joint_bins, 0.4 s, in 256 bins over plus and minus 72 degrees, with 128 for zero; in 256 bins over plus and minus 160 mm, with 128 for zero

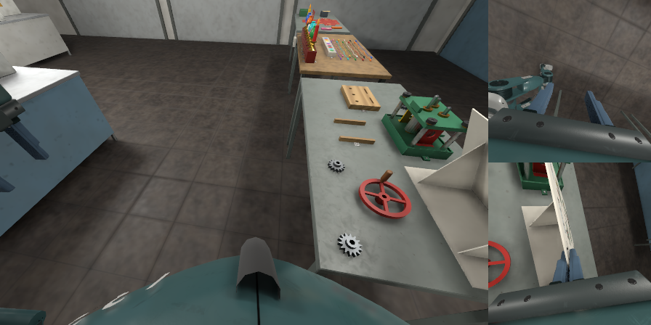R joints 69 87 -66 90 56 -78 8, 447 -645 1038, 28 -51 -81, -11 -86 50, 3. L joints 87 88 -58 124 107 -115 -49, 299 381 1128, 0 1 -100, 100 2 0, 60. Torso joints 425. Base. Head 3 46. Camera 110 4 1354, 70 4 -72, 5 -100 0

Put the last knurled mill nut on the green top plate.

128 128 128 127 129 129 128 60 128 128 128 128 128 128 128 140 128 128 128 128 128 128
